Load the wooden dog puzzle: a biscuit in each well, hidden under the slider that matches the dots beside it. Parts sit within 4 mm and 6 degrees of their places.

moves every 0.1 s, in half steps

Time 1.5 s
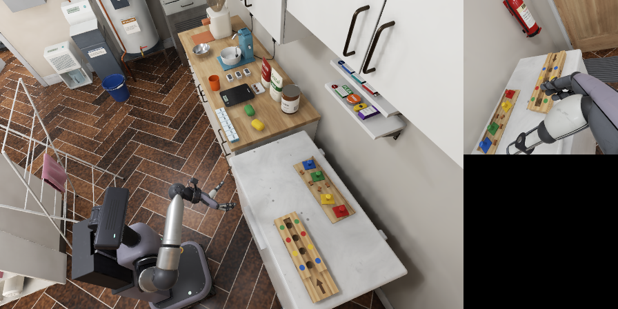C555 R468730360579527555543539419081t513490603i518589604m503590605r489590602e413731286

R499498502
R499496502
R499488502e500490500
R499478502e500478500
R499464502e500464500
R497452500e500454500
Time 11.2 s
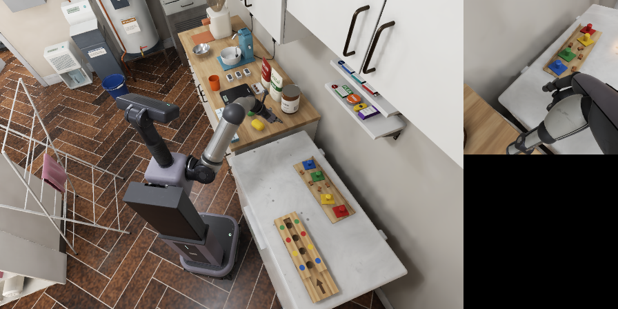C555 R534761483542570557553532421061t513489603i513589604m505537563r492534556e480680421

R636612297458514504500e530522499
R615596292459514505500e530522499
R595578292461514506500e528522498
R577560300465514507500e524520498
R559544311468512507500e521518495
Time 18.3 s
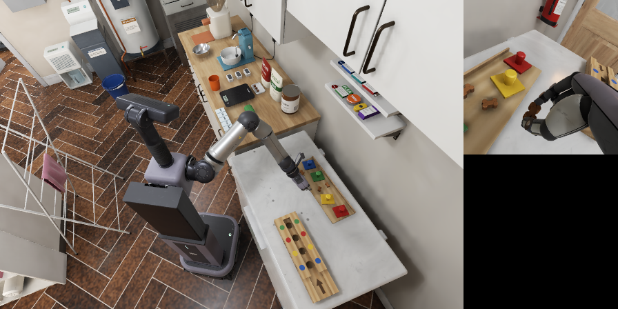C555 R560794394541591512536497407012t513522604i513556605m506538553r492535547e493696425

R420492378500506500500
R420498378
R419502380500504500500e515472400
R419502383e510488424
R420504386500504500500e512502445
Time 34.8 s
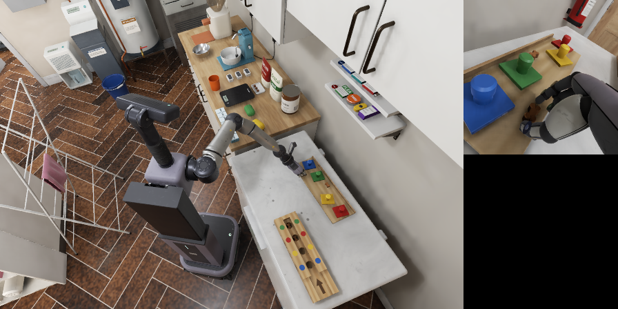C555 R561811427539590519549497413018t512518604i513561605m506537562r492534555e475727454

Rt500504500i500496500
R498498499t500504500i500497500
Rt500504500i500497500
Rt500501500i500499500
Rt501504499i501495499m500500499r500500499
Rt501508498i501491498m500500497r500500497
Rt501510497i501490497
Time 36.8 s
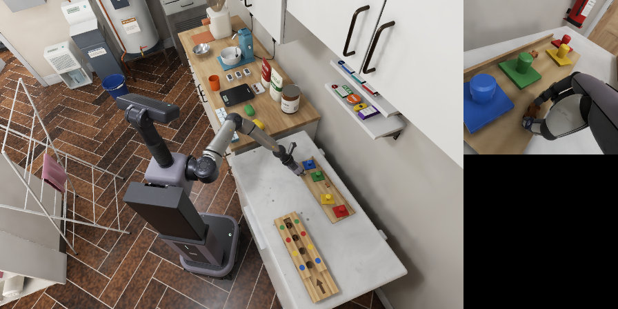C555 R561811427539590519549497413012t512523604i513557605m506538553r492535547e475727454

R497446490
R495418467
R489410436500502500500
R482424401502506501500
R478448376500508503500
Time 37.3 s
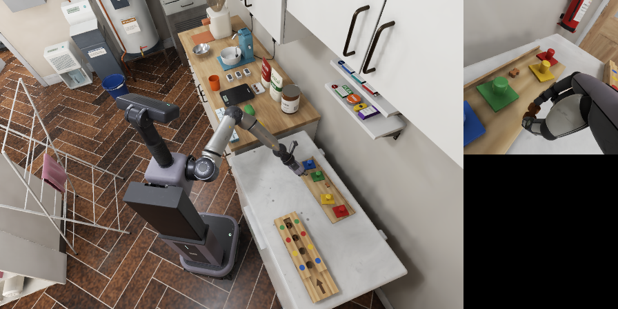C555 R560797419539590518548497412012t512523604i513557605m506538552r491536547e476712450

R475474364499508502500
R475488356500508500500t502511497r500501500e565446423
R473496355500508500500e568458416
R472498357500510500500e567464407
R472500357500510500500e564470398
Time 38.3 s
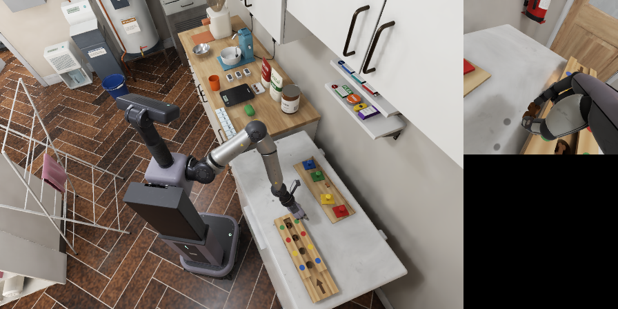C555 R550794356540591513537498407012t513523604i513557605m506538552r491536547e500695410

R474498358498510499500e527508397
R474500358500510500500e525522410
R473506363500508500500e529540429
R475512371500506500500e531558446
R480520397e531564463
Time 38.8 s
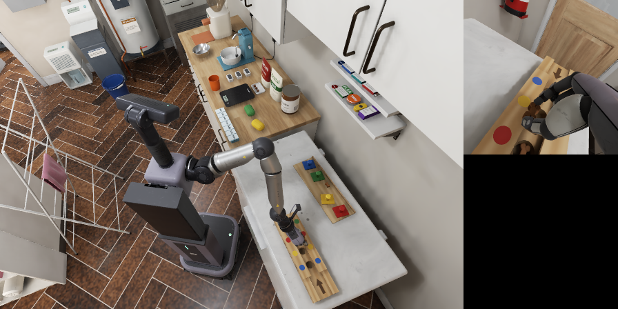C555 R545796328541591511531498405012t513523604i513557605m506538552r491536547e506700392

R485524428e527562475
R492518460e518544488
hold
hold
hold
hold
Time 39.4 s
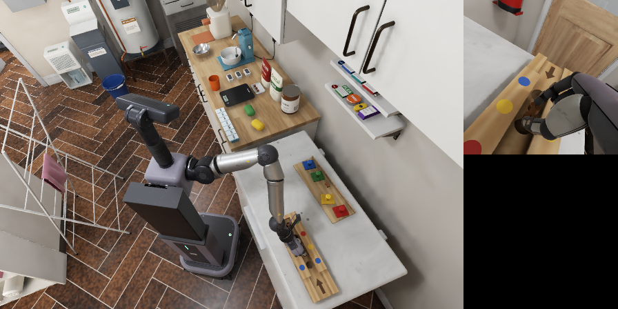C555 R544799320541591511531498405012t513523604i513557605m506538552r491536547e509708389

hold
hold
R499498504
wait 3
R498514503t501508498i501491498
R496530502t500506499i500494499
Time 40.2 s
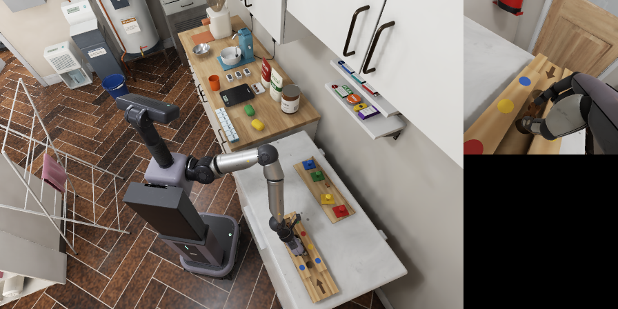C555 R544799321541591511531498405012t513523604i513557605m506538552r491536547e509708389

R496542502t500504499i500495499m500500501r500499501
R497540500t500503499i500497499
R499526502t500501500i500499500r500500501
Rt501500500i500501500m500500499r500501499
R498502503t500498500i500502500m500500499
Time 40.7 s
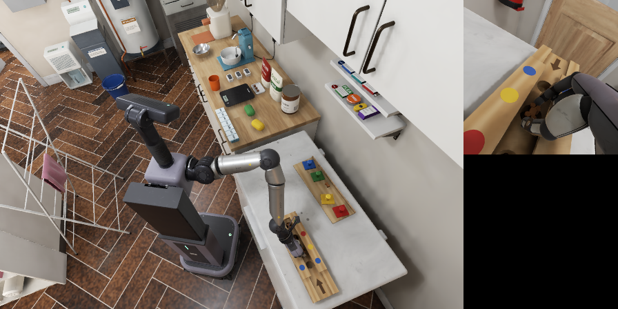C555 R544806321541591511531498405013t513522604i513558605m506538553r491536547e511713387

Rt500497500i501503500
hold
Rt500497500m500500501r500499501
hold
Rt500498500
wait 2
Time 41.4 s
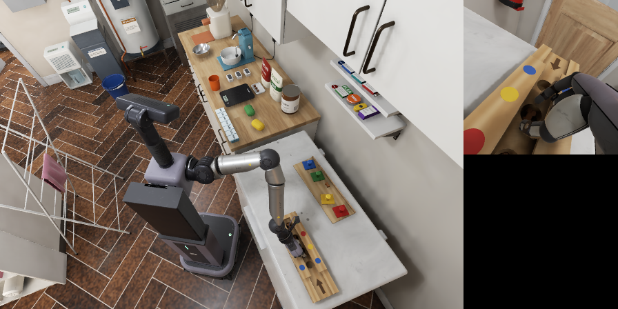C555 R544806321541591511531498405019t513518604i513561605m506538553r491536547e511713387

R499474502t500501500i500499500
R501452508
R516434536498500499500t500501500m500499503r500499502
R531436569t499500500i499500500m500500505r500499504
R546452600498498499500m500500505r501498505
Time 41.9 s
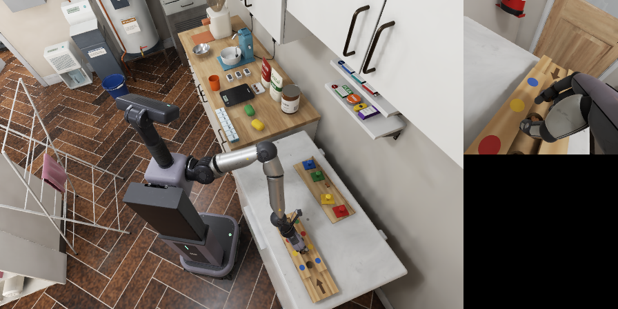C555 R546798325541591511531497405018t513518604i513560605m506537556r491535549e508706392

R555470616500496500500m500500505r501499505
R559486624500494500500t500499500m500499504r500500504
R559494626r500500503
R559498626500494500500
R559500626m500500501
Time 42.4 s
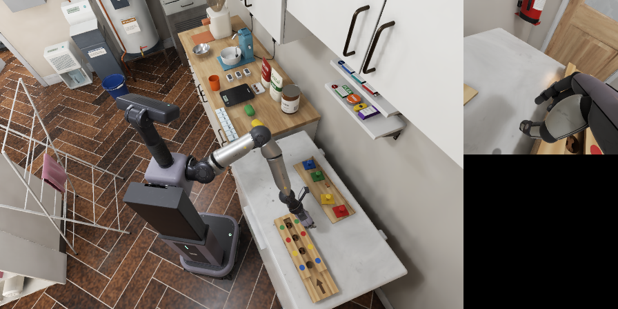C555 R558794350541591511534497406018t512518604i513560605m506536561r492534555e504701409

R559500626500494500500
R559500626
R559500626500494500500
R561498625
R561500625500494500500
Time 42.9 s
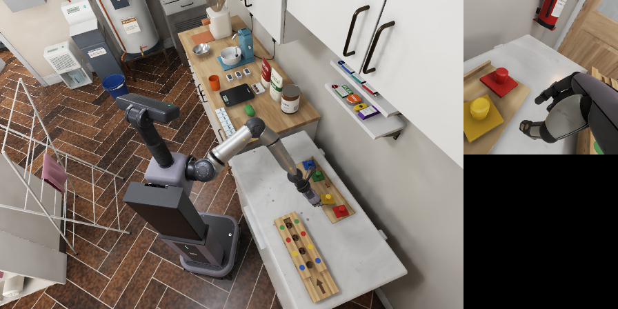C555 R571795375540591512537496407018t513518604i513560605m506536562r492534555e500706424

R559502624
R557510620500494500500
R551518611
R540528585
R526534556e506546509
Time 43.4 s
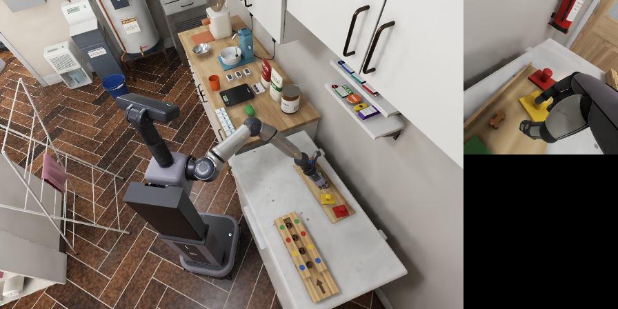C555 R583798401540591513540496408018t513518604i513560605m506536562r492534555e497716434

R512526528
R503514510
hold
hold
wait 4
R497496498
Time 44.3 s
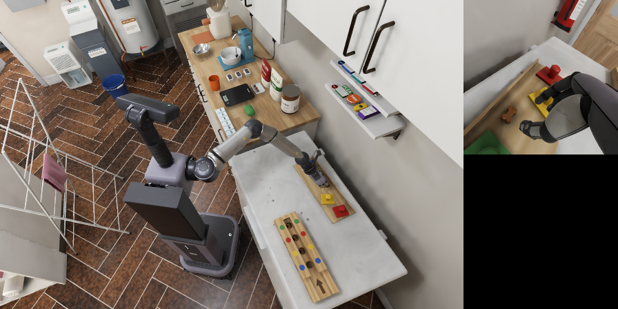C555 R584801403540591514540496408018t513518604i513560605m506536562r492534555e497719434

hold
hold
R498498499
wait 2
R514506505501498498500
R529514511
R538528515503498500500
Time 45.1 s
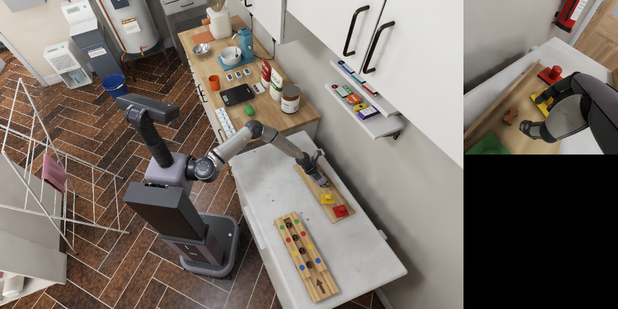C555 R586802403540590514540496409018t513518604i513560605m506536562r492534555e498721433

R536540516
R523546509
R509544504
R502530501
hold
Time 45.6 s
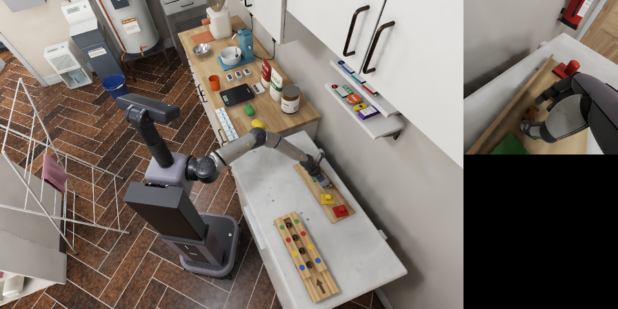C555 R591810405540591515541497409018t513518604i513560605m506536562r492534555e502730431

R497504500
hold
hold
Rt500505500i500495500
hold
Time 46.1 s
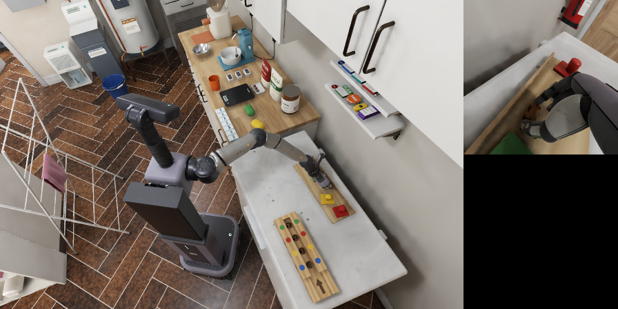C555 R591811405540590515541497409015t513520604i513558606m506536562r492534555e502731431

Ri500494500
Rt500501500i500498500
Rt501505499i501494498r500500499
Rt501509498i502490497m500500498r500500498
Rt501512497i502489497m500500497r500500497
R498500499
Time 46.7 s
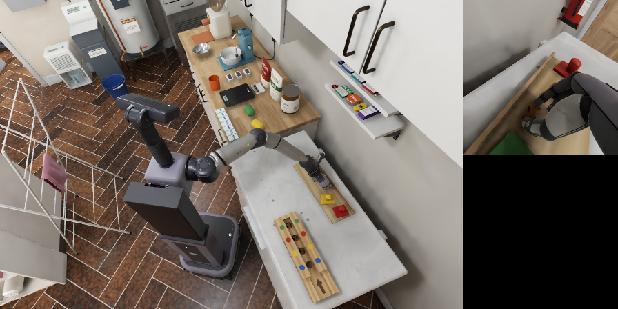C555 R591811405540590515541497409012t513521604i513555605m506536560r492534554e502731431

Ri501489497m500500497r500500498
Rr500500498
Rm500500497r500500498
hold
Rm500500497r500500498
hold
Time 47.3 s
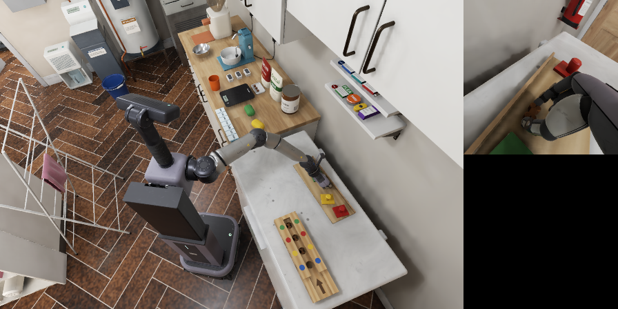C555 R591811405540590515541497409011t513522604i513556605m506536555r492534550e502731430

R497494500
R498472499m500501498r500501498
R495444494
R485420470
R472410440
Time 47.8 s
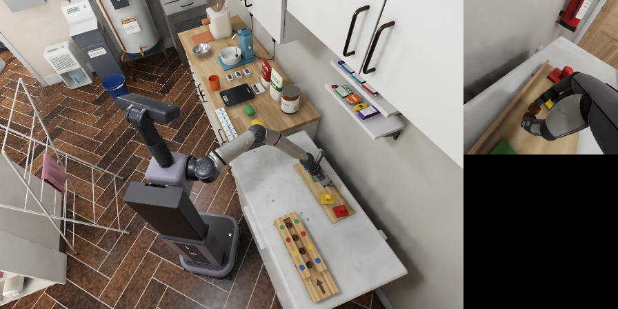C555 R590803403540590515541497409012t513522604i513556605m506537553r492535547e501725431

R459424406500502500500r500501499
R450446385500504500500
R443472370
R442488365500504500500
R440496364
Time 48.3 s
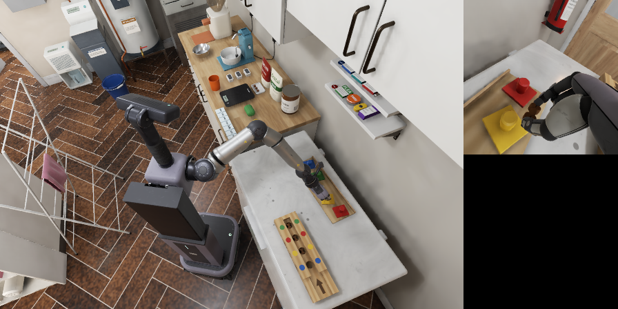C555 R580794379540590515539498408012t513522604i513556605m506537553r492536547e502709423

R440498364500504500500
R439498365497504500500
R439498365
R441498366497504500500e515484410
R439500365500504500500e513488403
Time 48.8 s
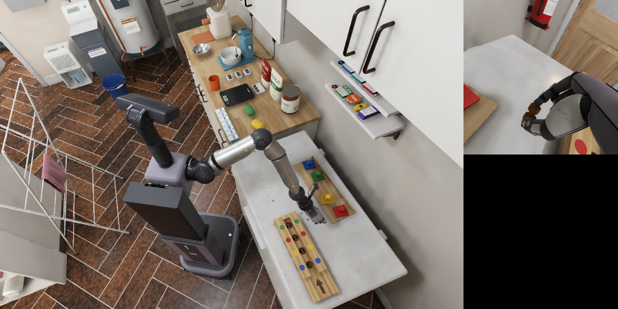C555 R568794351540591513537497407012t513522604i513556605m506537553r492536547e505702405

R442500365500504500500e509494405
R439500365500504500500e509506415
R441500366e511522429
R440500368500504500500e517542446
R442504372500504500500e524564460
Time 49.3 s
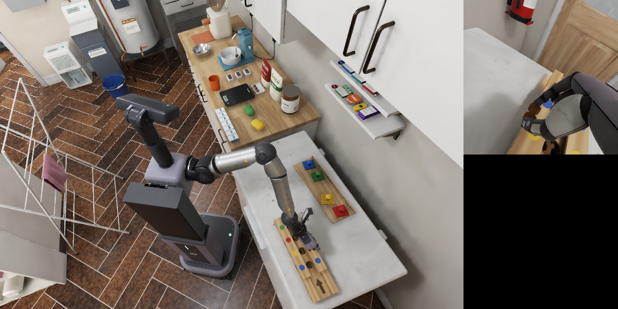C555 R558794325541590512535497406012t513522604i513556605m506537553r492536547e507704389

R446510380e526582467
R457518402e524588473
R469524431e516574477
R481518462498502499500e509548484
hold
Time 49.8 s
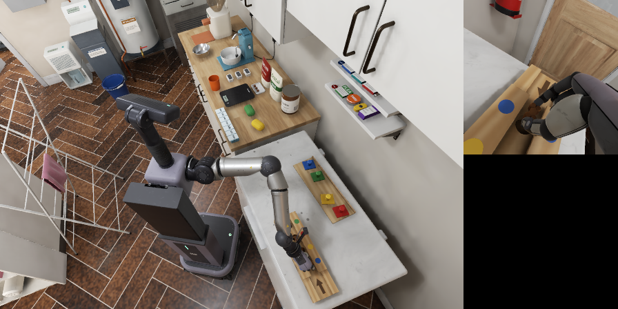C555 R549798305541591512533498406012t513522604i513556605m506537553r492536547e512719383

R497502498
hold
hold
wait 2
R499498504
R498498506
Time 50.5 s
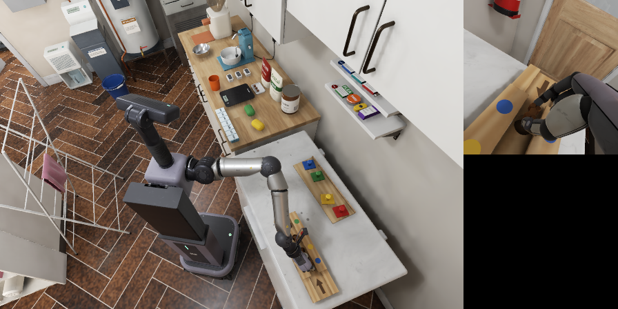C555 R549799305541590511533497406012t513522604i513556605m506537553r492536547e512720383

hold
R498498503
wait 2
R497514500t500508498i501492498r500501500
R497530500t500506499i501494499
R497542500502500501500t500504499i501495499m500500501r500500501
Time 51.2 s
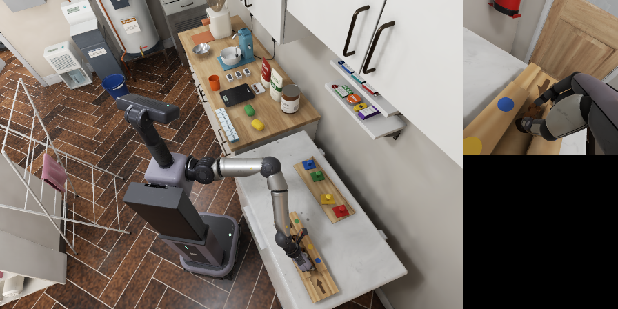C555 R549801306541591511533497406012t513522604i513556605m506537553r492536547e512720382

R499540502t500503499i501497499
R499526502t500501500i500499500
Rt501500500i500501500m500500499r500500499
Rt500498500i499502500m500500499
Rt500497500i500503500
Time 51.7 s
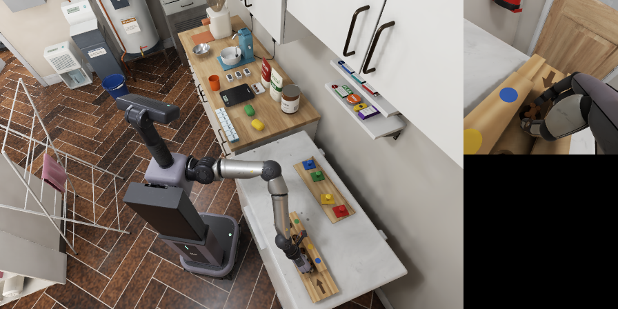C555 R549806305541591512533498406015t513520604i513558605m506537553r492536547e512724380

Rt500497500
Ri500503500m500499502r500499502
Rm500500505r500499504
Rm500500505r500500506
Rm499500505r500499505
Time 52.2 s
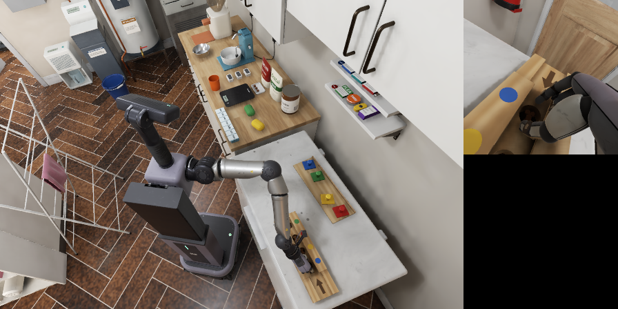C555 R549806305541591512533498406019t513517604i512561605m506537557r492535550e512724380

Rm499500505r500499504
Rr500499503
Rm500500502
Rm500500501
Rm500500501r500500501
R499486504t500498500i500502500
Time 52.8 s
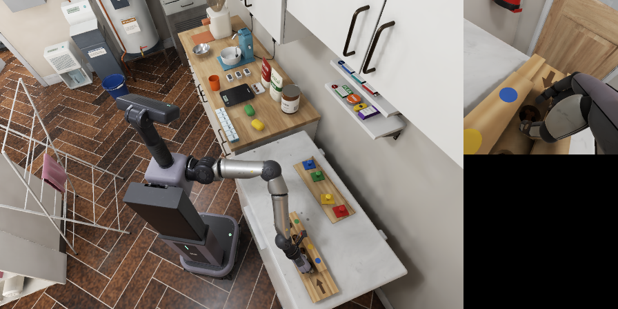C555 R549806305541591512533498406019t513517604i512562605m505536562r492534555e512724380

R498460506
R506440526500494500500i500501500
R517434562504486498500
R527448593508476496500
R531466611513466492500
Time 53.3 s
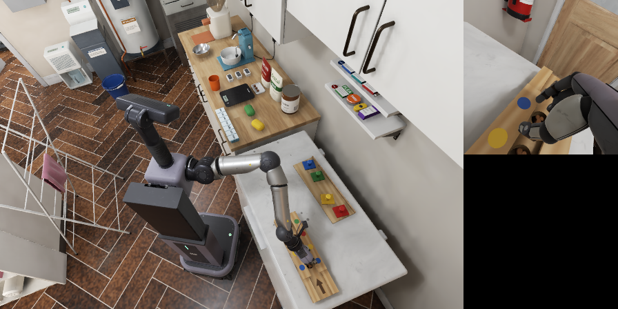C555 R552796315541590518541500409022t513515604i513563605m505537562r492534556e511715386

R533482612514460491500
R531494611517456490500
R532498609517454490500
R532500609517454490500
R534500611517454490500
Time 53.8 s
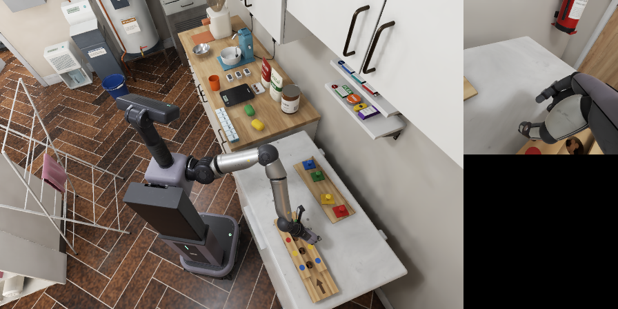C555 R558795336538584538565505424022t513515604i513563605m505537562r492534556e510709390

R534500611517454490500e500500510
R534500611519454491500
R534500611519454491500
R534500611519454491500
R534500611517454490500
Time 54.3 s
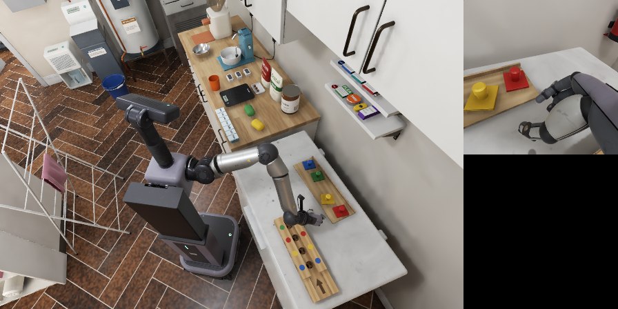C555 R566795362526575561588508453022t513515604i513563605m505537562r492534556e510709392

R534500611517454490500
R534500611517454490500
R534500611517454490500
R535500609517454490500
R537500610517454490500
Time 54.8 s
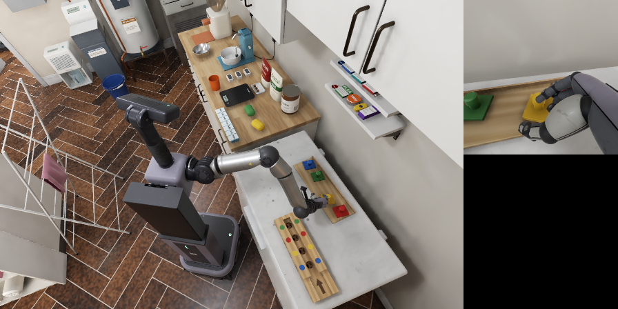C555 R573795385508566575599505485022t513515604i513563605m505537562r492534556e510712390

R536500612517454490500e511542491
R534502613517458490500
R536504614516460492500
R532504607513468492500
R527506589
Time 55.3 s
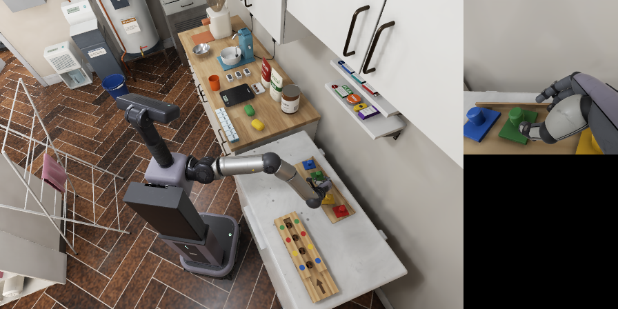C555 R580796408489557581599500514022t513515604i513563605m505537562r492534556e512721388

R518504560
R508502533501498498500
hold
hold
hold
hold
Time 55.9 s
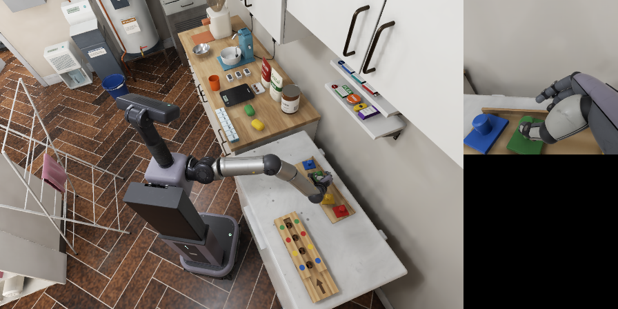C555 R582796414488556582599498516022t513515604i513563605m505537562r492534556e513723388

hold
R497500500
R496500499
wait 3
R497510510
R497522518
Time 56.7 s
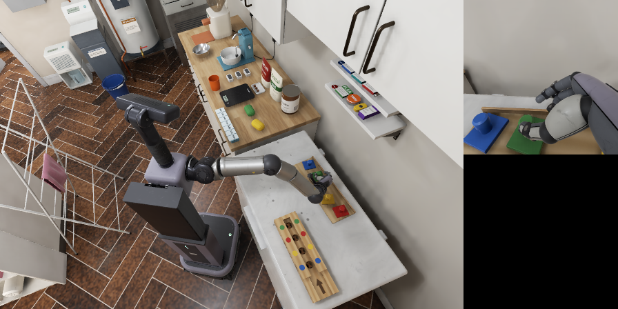C555 R582797414488556582599498516022t513515604i513563605m505537562r492534556e513723387

R497534525
R496540522
R496538519
R495532514t500504500i500495500
R497522508t500505500i500494500
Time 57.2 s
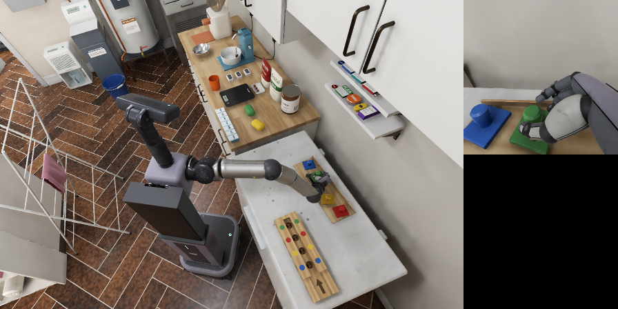C555 R582805418488556582599499516021t513516604i513563606m505537562r492534556e513729385

R496512505t500505500i500494500
R498504503t500504500i500494500
Rt500504500i500494500
Rt500499500i500498500
Rt500504499i501495498r500500499
